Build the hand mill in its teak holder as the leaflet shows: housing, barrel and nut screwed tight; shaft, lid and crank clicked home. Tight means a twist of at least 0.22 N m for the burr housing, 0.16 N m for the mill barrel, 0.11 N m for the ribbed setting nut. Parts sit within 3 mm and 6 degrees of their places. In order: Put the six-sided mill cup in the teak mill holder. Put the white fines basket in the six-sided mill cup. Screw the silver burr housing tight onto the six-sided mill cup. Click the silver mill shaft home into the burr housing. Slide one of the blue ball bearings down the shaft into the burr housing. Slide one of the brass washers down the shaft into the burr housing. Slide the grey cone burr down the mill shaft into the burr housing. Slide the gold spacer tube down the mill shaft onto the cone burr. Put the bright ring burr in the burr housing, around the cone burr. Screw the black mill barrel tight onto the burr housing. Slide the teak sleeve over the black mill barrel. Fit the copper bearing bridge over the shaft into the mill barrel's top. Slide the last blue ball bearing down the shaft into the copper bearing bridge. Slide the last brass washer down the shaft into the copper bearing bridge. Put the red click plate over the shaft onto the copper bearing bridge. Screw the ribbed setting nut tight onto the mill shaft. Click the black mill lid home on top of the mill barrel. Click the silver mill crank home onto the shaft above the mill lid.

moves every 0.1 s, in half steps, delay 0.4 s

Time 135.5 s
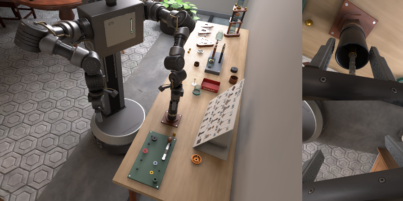C545 R443709431500600500510500400110e390607435 L541734470500600500487500599060e549633524

L503500500500374500500
L503500500500376500500
L501500501500376500500e506518503
L501500501500374500500e501506501
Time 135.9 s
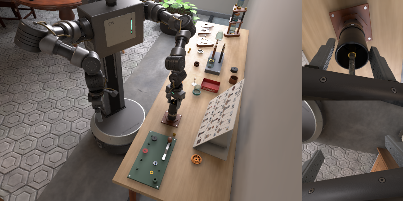C545 R443709431500600500510500400110e390607435 L541734469500600500418500557060e552639525

Re500500500 L501500501500374500500e500502500
L501500501500376500500e501502501
L500502503500374500500e501500501
L501496501500374500500e501496501
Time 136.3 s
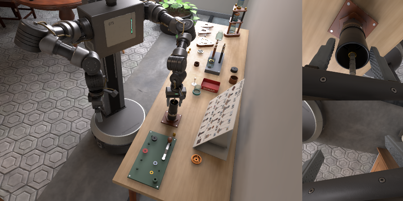C545 R443709431500600500510500400110e390607435 L542734469500600500403500475060e553643526

L500500503500374500500e503500500
L500500503501374501500e499502501
L499496501500374500500e503496500
L500500503500374500500e501500501
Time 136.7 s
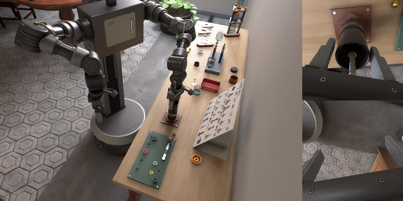C545 R443709431500600500510500400110e390607435 L542734470500600500455500411060e554643526

L499500501500376500500e499500501
L501500501500374500500e500496500
L499500501500374500500e500500500
L497496500500374500500e497498500
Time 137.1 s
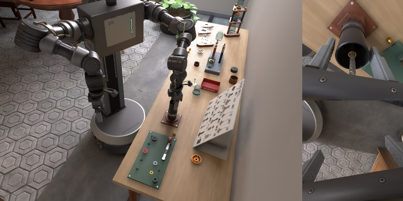C545 R443709431500600500510500400110e390607435 L542734470500600500547500412060e554643526

L496500501501374501500e501500499
L499502501500380500500e503506500
L500498500500398500500
L500500500500424500483e500506500
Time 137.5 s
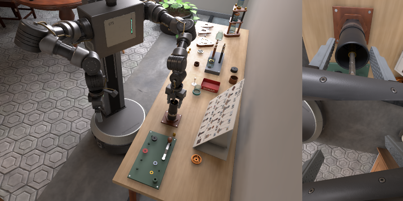C545 R443709431500600500510500400110e390607435 L542733470500600500594500467060e554643526

L500500500500458500500
L499500501500484500500
hold
L500498500500504500500
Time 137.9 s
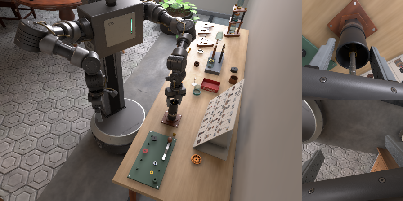C545 R443709431500600500510500400110e390607435 L541734470500600500589500545060e554644526

L500500500500524500492
L500500500500552500500
L500500500499588501500
L500500500500614500500e496468499
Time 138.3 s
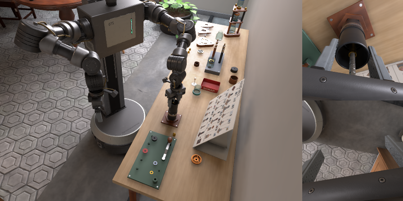C545 R443709431500600500510500400110e390607435 L541734470500600500586500552051e554644526

L500500500500626500500
L500500500501630501500
L500500500501630501500
L500500500500632500500
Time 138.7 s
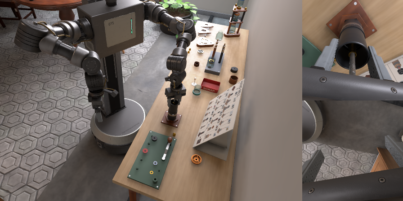C545 R443709431500600500510500400110e390607435 L542734470500600500599500512051e553641526

L500500500501630501500e492484497
L500498500501630501500e494494497
L499498499501630501500e494496497
L499498499500632500500e494496497
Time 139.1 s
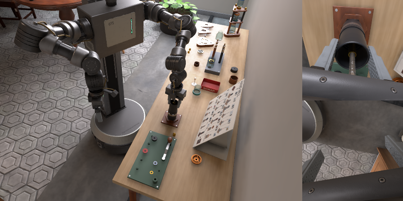C545 R443709431500600500510500400110e390607435 L542734470500600500573500431050e551635525

L499498499500632500500e499502499
L499498499500630500500e499502499
L499500499500630500500e499502499
L499498499500632500500e499502499
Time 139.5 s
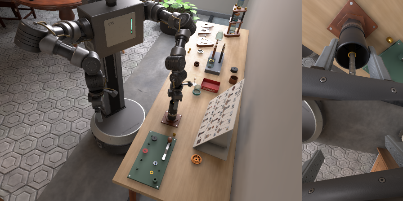C545 R443709431500600500510500400110e390607435 L542734470500600500492500400050e550634524

L497498500500632500500e500500500
L499498501500632500500e500500500
L499498501500630500500e500500500
L499498501500632500500e500500500
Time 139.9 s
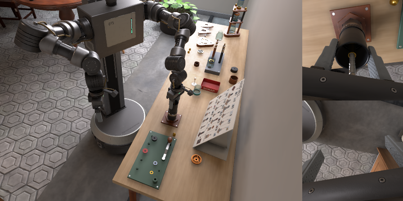C545 R443709431500600500510500400110e390607435 L542734469500600500418500443050e550634524

L499498501500630500500e500500500
L499498501500632500500e496492499
L499498501500630500500e496492499
L499498501500630500500e501498501
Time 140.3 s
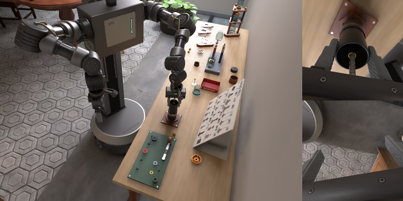C545 R443709431500600500510500400110e390607435 L541734469500600500404500528050e550634524

L499498501500630500500
L500498503500628500500
L500498503500606500500
L499498501500578500500
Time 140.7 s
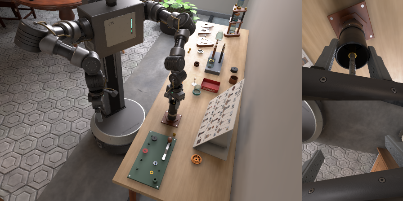C545 R443709431500600500510500400110e390607435 L541734470500600500461500592050e549634524

L500498500500544500500
hold
hold
hold
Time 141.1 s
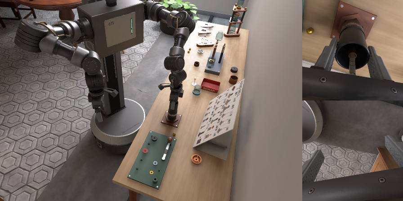C545 R443709431500600500510500400110e390607435 L541734470500600500538500593050e547630523

hold
hold
L499496499
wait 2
L499496499499500501510
hold
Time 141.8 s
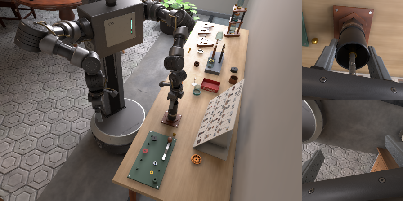C545 R443709431500600500510500400110e390607435 L541734470500600500549499587050e547629523

hold
hold
L500500503
hold
L501500501500490500500
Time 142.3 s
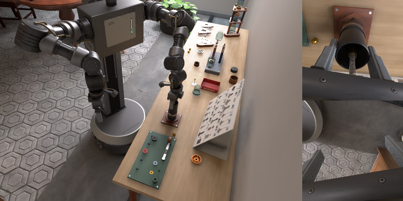C545 R443709431500600500510500400110e390607435 L541734470500600500549500587060e546629523

L500500500500468500500
L500500500500440500500
L500500500500412500500
L500502500500396500500
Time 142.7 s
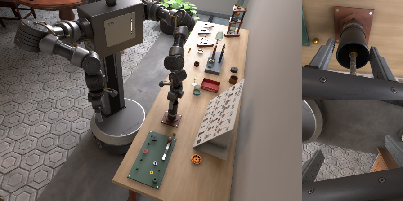C545 R443709431500600500510500400110e390607435 L541734470500600500549500587060e547629523

L499502499500388500500
L501500499500386500500
L501498499500386500500
L501500499500388500500
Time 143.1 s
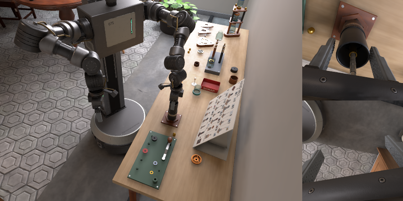C545 R443709431500600500510500400110e390607435 L541734470500600500506500600060e549633524

L500500500500388500500
L500500500501398499500
L500500500501418499500
L500500500500448500483
